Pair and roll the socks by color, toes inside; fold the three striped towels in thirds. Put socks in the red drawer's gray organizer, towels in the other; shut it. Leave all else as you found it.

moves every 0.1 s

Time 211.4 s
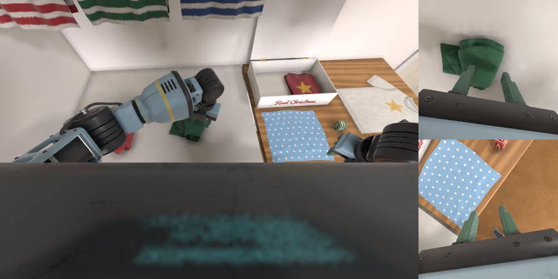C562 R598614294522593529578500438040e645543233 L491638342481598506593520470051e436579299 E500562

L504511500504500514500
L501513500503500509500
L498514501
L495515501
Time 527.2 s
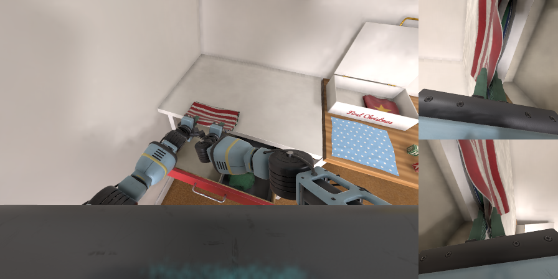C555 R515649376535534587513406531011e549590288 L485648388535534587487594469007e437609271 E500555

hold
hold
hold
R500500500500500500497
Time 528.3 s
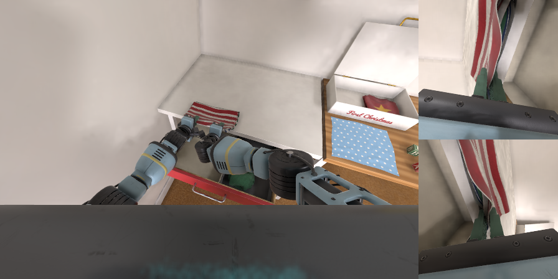C555 R515649376535534587513406532008e548590288 L485648387535534587487594468007e437609271 E500555

R496502491497500501500 L497503491497500501500
R496502489497500501500 L496504489496500501500
R495503489496500502500 L496503489496500501500
R495503490496500502500 L496504489496500502500
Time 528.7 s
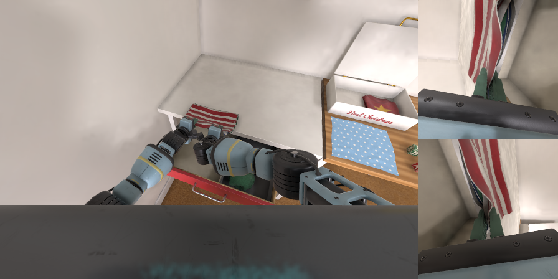C555 R513650371534540585515408537008e551591288 L483649383534539585485592464007e433611269 E500555

R495504490496500501500 L496505489496500502500
R495507490495500502500 L496507490494500502500
R495509490493500503500 L495511490492500503500
R496510491493500503500 L496511491492500503500e496501498
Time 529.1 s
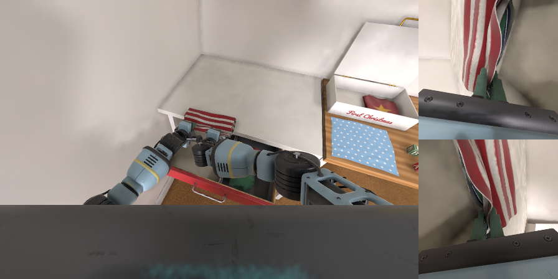C555 R511653367533548582518412544008e552592288 L481653378533548582482588456007e429612267 E500555

R496510491493500503500 L496510491492500503500e497501498
R497510491493500503500 L497509491493500503500e496500499
R497508491493500503500 L496508492493500503500
R498505494495500502500 L498505495
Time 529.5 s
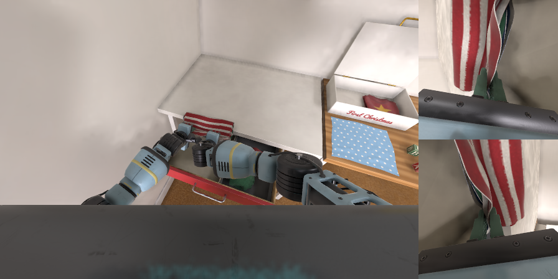C555 R510657363531557576521418553008e554592287 L480656375531557576478582447007e427612266 E500555

R499502498
hold
L500500500
hold
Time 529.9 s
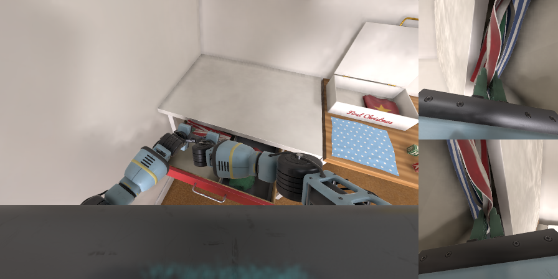C555 R510658363531557576522418553008e554592287 L480656374531557576478582447007e427612266 E500555

hold
hold
hold
hold
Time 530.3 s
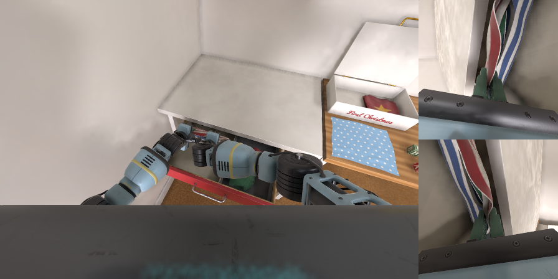C555 R510658363531557576522418553008e554592287 L480656374531557576478582447007e427612266 E500555

hold
hold
hold
hold
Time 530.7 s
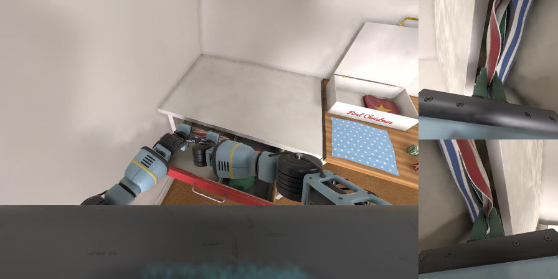C555 R510658363531557576522418553008e554592287 L480656374531557576478582447007e427612266 E500555

hold
hold
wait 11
R501503498499500500500 L501503497499500500500
R501506496498500501500 L502506495498500501500
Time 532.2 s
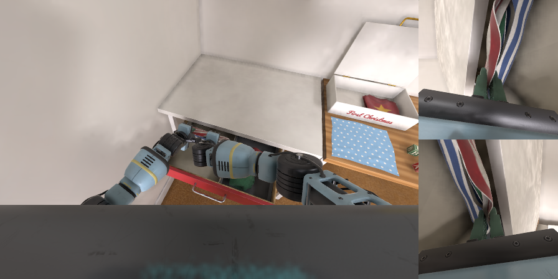C555 R510658363531558576522418554008e554593287 L480657374531557576478582447007e427612266 E500555

R501507494498500501500 L502507494497500501500
R501507494498500501500 L502507494497500501500
R499509494497500501500 L500509494496500501500
R498510494495500502500 L498510494495500502500
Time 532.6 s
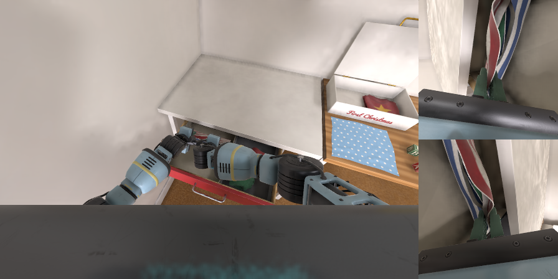C555 R510661360530561574523421556008e554594286 L481660371530561573477579443007e427612265 E500555

R497510493495500502500 L497510494495500502500
R498511493495500502500 L498511493495500502500
R497511494495500502500 L498511493495500502500
R497510495495500502500 L497510494495500502500
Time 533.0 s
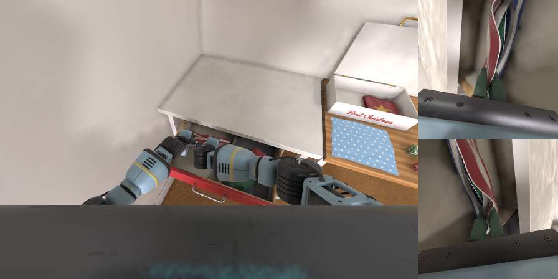C555 R509666357528567569525426562008e554595285 L480665369528567569475574438007e427612265 E500555

R498506496 L498506496
hold
hold
hold
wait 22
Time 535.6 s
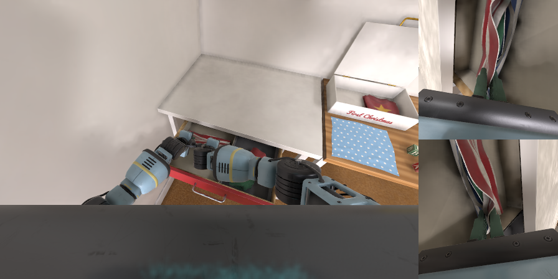C555 R508668356527569567526428564008e554595285 L479666368528569567474572436007e427612265 E500555

R499503496497500501500 L498503497497500501500
R497506492495500502500 L497506493494500502500
R496507491494500503500 L497507491494500503500
R496507491494500503500e501499501 L497507491494500503500
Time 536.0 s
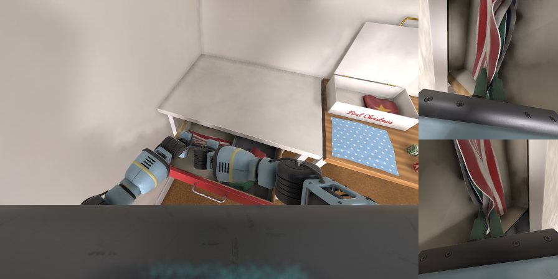C555 R507670354525574563528432568008e554596284 L478668365526573563472568432007e427612266 E500555

R496507491494500502500 L496508491494500502500
R496507491494500502500 L496507492494500502500
R496507491494500502500 L497507492494500502500
R497506492495500502500 L498506493494500502500
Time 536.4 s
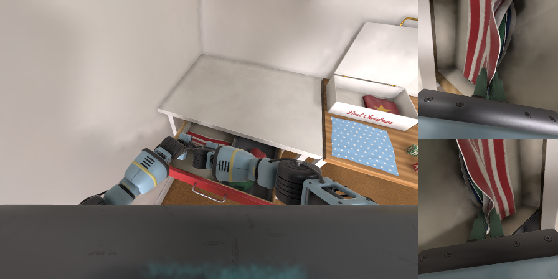C555 R506673350523579556530439574008e554596284 L477671362523579556470561427007e426612266 E500555

R497506493495500502500 L497507493494500502500
R497507493495500503500 L497507493495500502500
R497506493495500503500 L497507492495500503500
R497506492495500502500 L497507492495500502500
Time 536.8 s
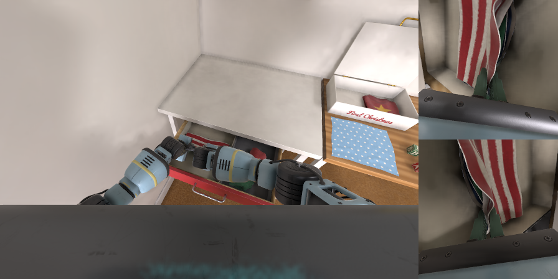C555 R505675347520584550532446578008e554597283 L475674359521584550468554422007e426611266 E500555

R497506493495500502500 L497506492495499502500
R497505493495500502500 L497505493495499502500
R498503495 L498504495
hold
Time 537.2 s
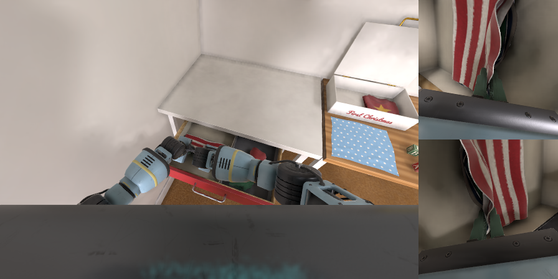C555 R503677345518587545533451581008e554597283 L475676357519587546468550420007e426611267 E500555

hold
R500500500
hold
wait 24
R500498499499500500526 L499500498497500501527
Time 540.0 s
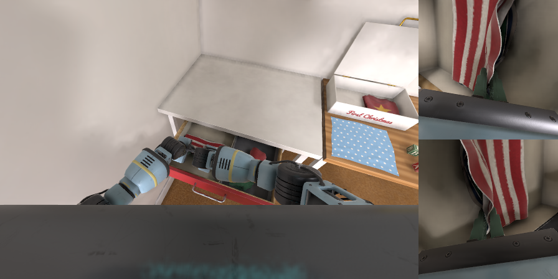C555 R503677344518587545533451581008e554597283 L474676356519587546468550420007e426611267 E500555

R499497498498500501500 L499499497
R499497499 L500497499
L500498500499500500500
R500500500
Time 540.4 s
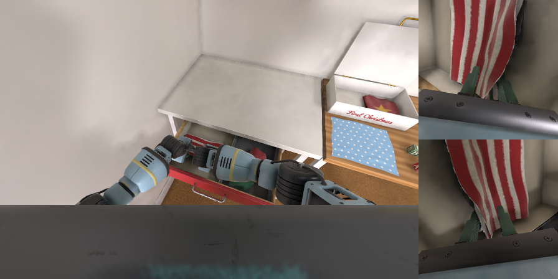C555 R503676344518588544533453582034e555597283 L474675355518588544467547418034e426611267 E500555

hold
hold
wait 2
R499495497498500500500 L499495497499500501500
R498489494497500501500 L498489494497500501500
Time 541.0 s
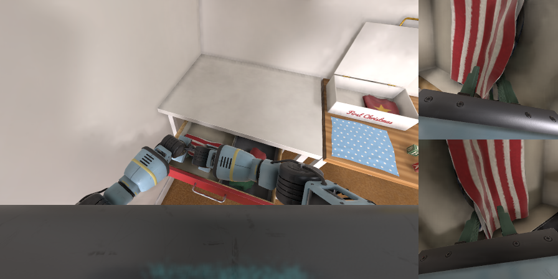C555 R503676343518589543533454582034e555597283 L474674355517589543467546418034e425611267 E500555

R497486494497500501500 L497487493497500501500
R498487494497500501500 L497488494497500501500
R498485494 L497487494498500501500
R498484494 L498484495
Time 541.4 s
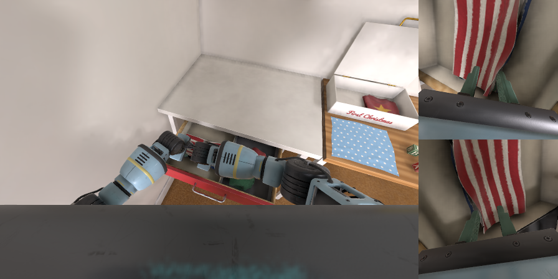C555 R502669340516590540534457584034e559596285 L473668352516590540466543416034e422611266 E500555

R498484495 L498484495
R498484495e506494506 L498484495
R498483497 L499483497
R500482499 L500482499501500500500
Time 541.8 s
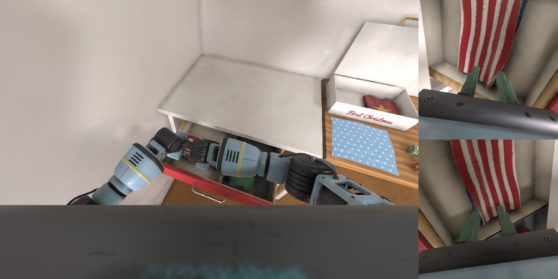C555 R501662338516590540534457584034e561594287 L472661350516590539466543416034e419611266 E500555

R500481500501500499500 L500481500
R500482499 L499482499501500499500
R500482499502500499500 L499481500
R500481500 L500482500501500499500
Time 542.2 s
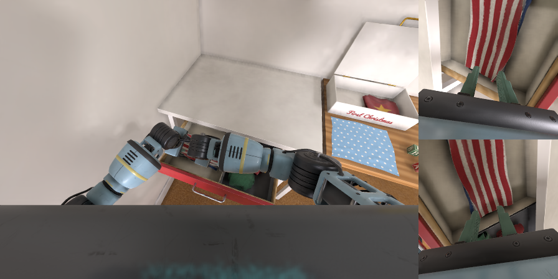C555 R501654338517589541534455583034e563592288 L472653350517590541466544417034e417610266 E500555

R500481500501500500500 L501481500
R500481500501500500500 L500481500501500500500
R500482499501500499500 L500481500502500500500
R499483499501500499500 L499483500502500499500
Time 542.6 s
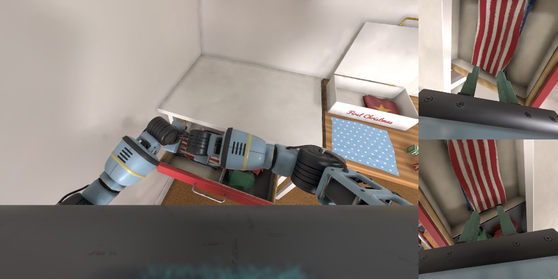C555 R501646338517589543533454582034e565589290 L472645350517589543467546418034e415609267 E500555

R500489500 L499489500
hold
hold
hold
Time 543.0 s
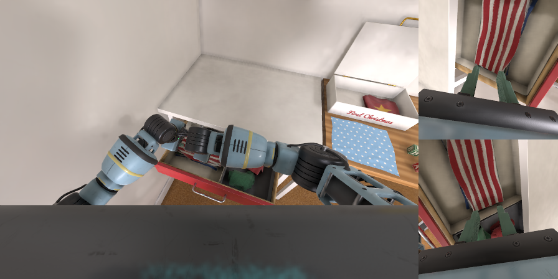C555 R501643338518588543533453582034e565588290 L472642350518588544467547418034e415608267 E500555

hold
hold
R499501485501500500500 L500495500502500499500
R498501470502500499500 L500490500505500498500e498503494
R497500462503500499500 L499487500506500498500
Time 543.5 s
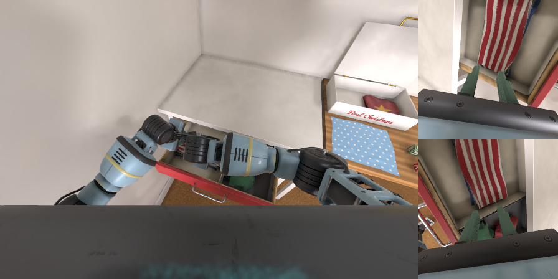C555 R500643330518587545533451581034e566590289 L472639350520586548468551421034e414609266 E500555

R497499463503500499500e502507494 L499487500506500498500
R498501464502500499500 L499488501506500498500
R498502466502500499500 L499488501506500498500
R497506468 L499488501505500498500
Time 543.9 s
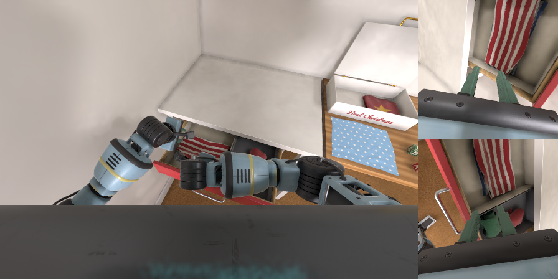C555 R499644314519586548532448579034e566594286 L471634350522581555470559425034e412610263 E500555

R496510470502500499500 L499488500505500497500
R496512472502500498500 L499489500506500497500
R496513473502500498500 L499489500506500498500
R496513473502500499500 L499488501506500498500
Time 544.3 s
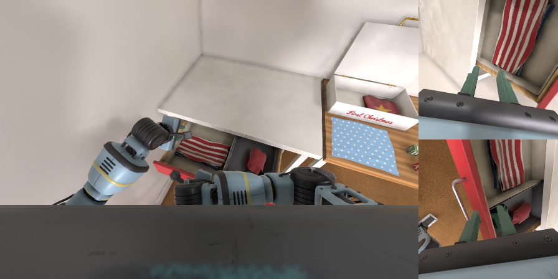C555 R497649303521584551531445578034e564600281 L471628350525575561472566431034e410610261 E500555

R496514474502500499500 L499489501506500498500
R496521480 L499489501506500498500
R497528487501500500500e494508490 L499488501506500497500
R498532490501500500500e495508491 L498489501506500497500
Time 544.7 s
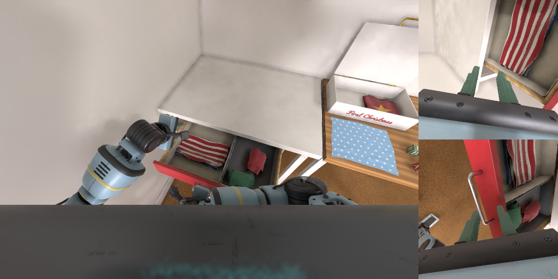C555 R496659295521582553531443576034e561604276 L470624351528568568475573437034e407611259 E500555

R498530491501500500500 L499490500506500498500
R499519494 L500494500504500499500
R499506498500500500500
hold
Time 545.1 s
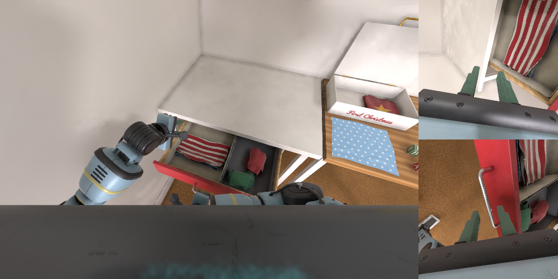C555 R495665293522582553531442576034e559607273 L470621350529564571476577440034e406611257 E500555

L500500500
R501501501
R502507505
R504514509
R504517510
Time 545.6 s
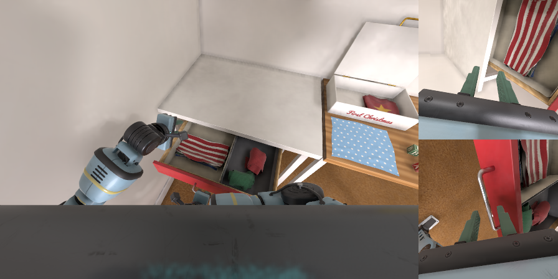C555 R496668295522582553531443576034e560607273 L470621350529564571476577440034e406611257 E500555

R504517510
R504517510
R504517510
R502511506
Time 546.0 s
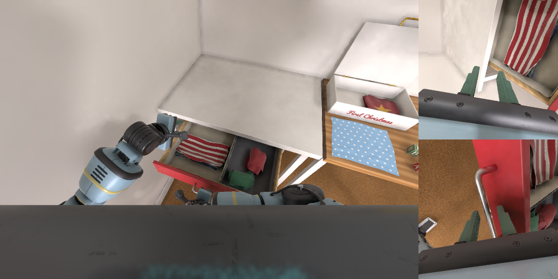C555 R498675298522582553531443576034e560607272 L470621350529564571476577440034e406611257 E500555

hold
hold
hold
R501500500500500500496
hold
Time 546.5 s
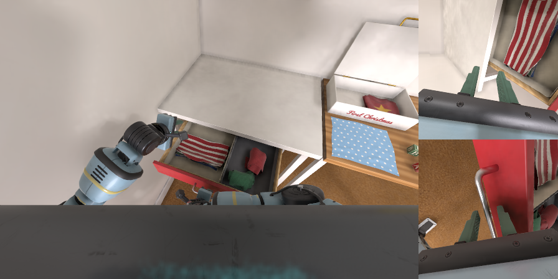C555 R498677299522582553531443576030e560607272 L470621350529564571476577440034e406611257 E500555

R500500500500500500496
hold
R500500500500500500496
R500500500
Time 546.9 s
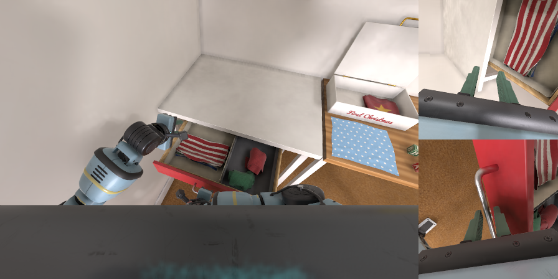C555 R498677299522582553531443576022e560607272 L470621350529564571476577440034e406611257 E500555

R500500500500500500496
hold
R500500500500500500496
hold
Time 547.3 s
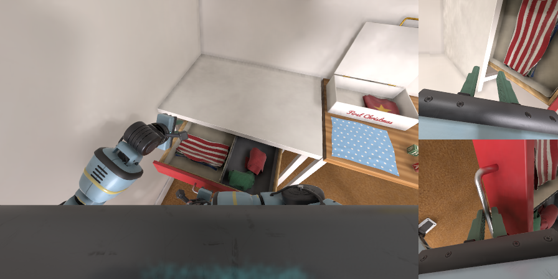C555 R498677299522582553531443576014e560608272 L470621350529564571476577440034e406611257 E500555

R500500500500500500496
hold
R499500499500500500497
hold
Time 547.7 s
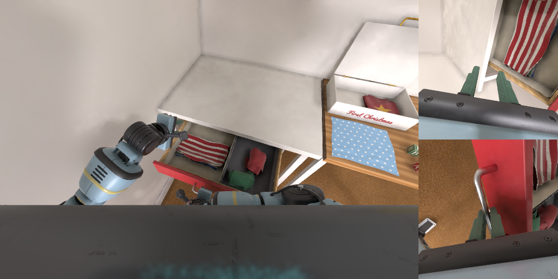C555 R498676300522582553530442576010e560607272 L470621350529564571476576440034e406611257 E500555

hold
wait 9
R501500503
R502500507
R505500513501501500500
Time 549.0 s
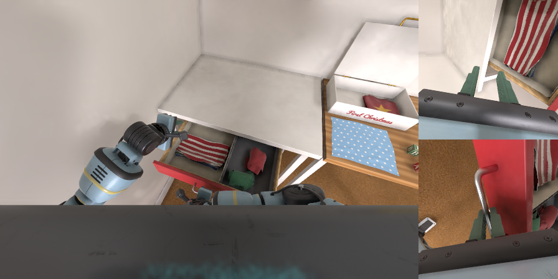C555 R498676300521582553530443577010e560607273 L470621350529564571476577440034e406611257 E500555

R507500520503501500500e503494507
R511500528e504492509
R512500531503502499500e505492509
R513500533504502499500 L500502501
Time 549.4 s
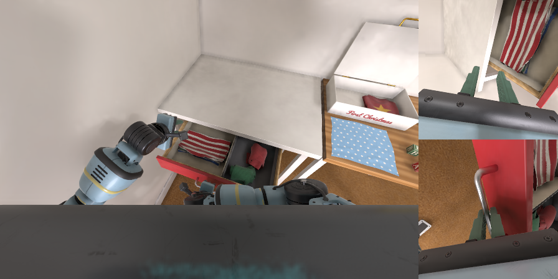C555 R501677308522581554529441576010e562605275 L470621351529564571476577441034e406611257 E500555

R514499535504501499500
R515499538505501499500
R516499538505502499500
R515499537504502499500
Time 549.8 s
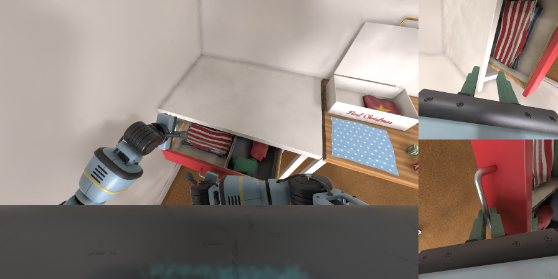C555 R506677319523579557528438573010e564603278 L470621351529564571476577441034e406611257 E500555

R516499538504502499500
R516499538505502499500e502491510
R516499538505502498500
R516498538504501498500
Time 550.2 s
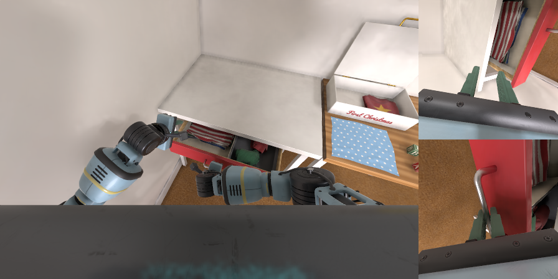C555 R511677331524576560527435571010e564600281 L470621350529564571476577440034e406611257 E500555

R516498538504501499500
R517498538505502499500
R517498538505502499500
R516498536504502499500
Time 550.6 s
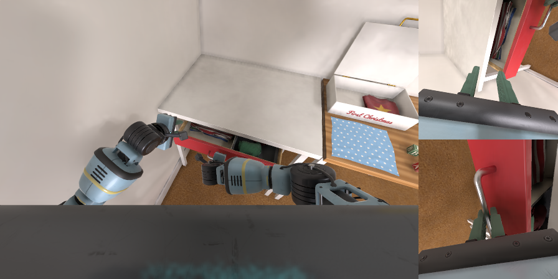C555 R515677344525573563526432568010e564598283 L470621351529564571476577441034e406611257 E500555

R516498535504502499500
R516497533504502499500
R515497531504501499500
R514497529504501499500
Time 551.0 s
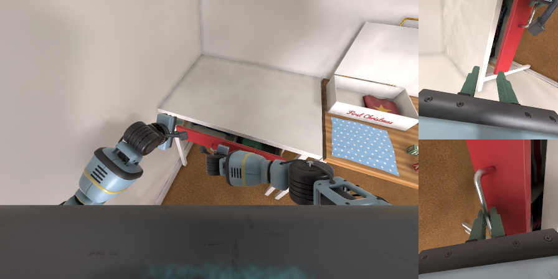C555 R519677354525571566526430566010e562597284 L470621350529564571476577440034e406611257 E500555

R514497527504502499500e491493505
R513497525e490493505
R512497524503502499500e492496503
R511497521e493498503
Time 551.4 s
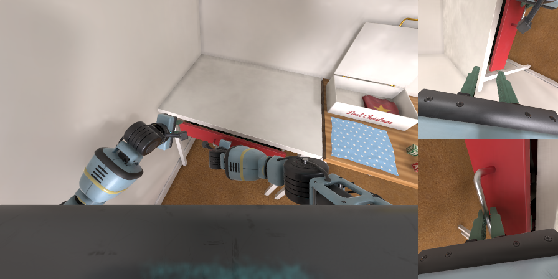C555 R522677361526569567525428565010e559595286 L470621351529564571476577440034e406611257 E500555

R511497519503502499500
R510497517
R510497516
R509497515502501499500
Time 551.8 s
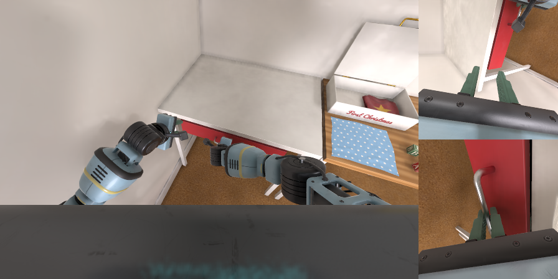C555 R524677365527569568525427564010e557595286 L470621351529564571476577440034e406611257 E500555

R509497514
R508497512
R508497512502502500500
hold
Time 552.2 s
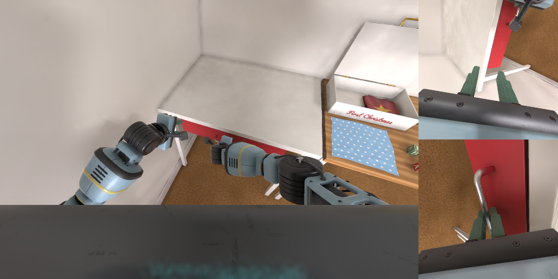C555 R525677367527568568525427564010e556594286 L470621351529564571476577440034e406611257 E500555

hold
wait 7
R507498509
R508498511
R508498512
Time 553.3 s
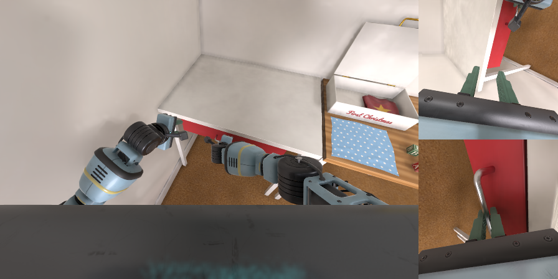C555 R525677368527568568525427563010e555594286 L470621351529564571476577441034e406611258 E500555

R508498512
R508498511
R508497511
R508497511
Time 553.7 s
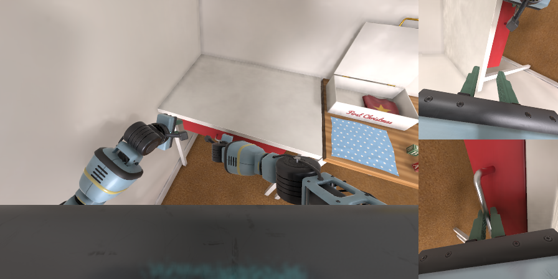C555 R525677369527568568525427564010e554594286 L470621351529564571476577440034e406611258 E500555

hold
hold
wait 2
R508496511
R509496513
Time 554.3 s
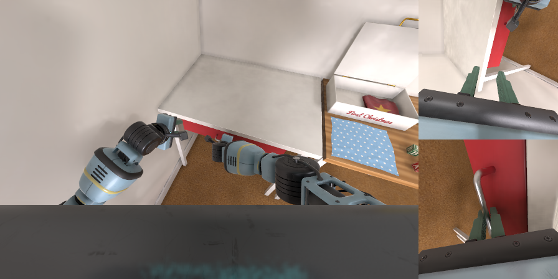C555 R525677369527568568525427564010e553594286 L470621351529564571476577441034e406611258 E500555

R509496513
R509495514
hold
hold
hold
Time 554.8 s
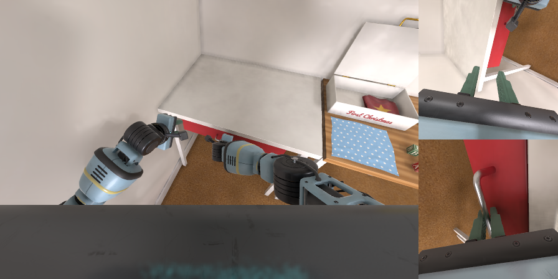C555 R525678370526569568525427564010e552594286 L470621351529564571476577441034e406611258 E500555

R507494508
R505494504
R503493499
R501493495
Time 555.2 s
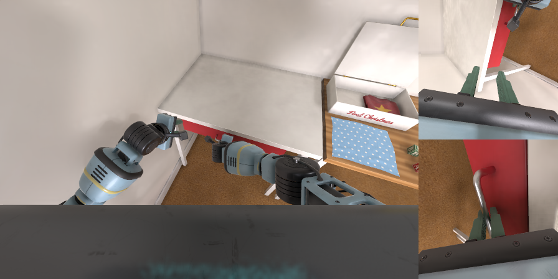C555 R525677368527568568525426563010e553594285 L470621350529564571476576440034e406611257 E500555

R501494495
hold
R500496498501501500500
hold
hold
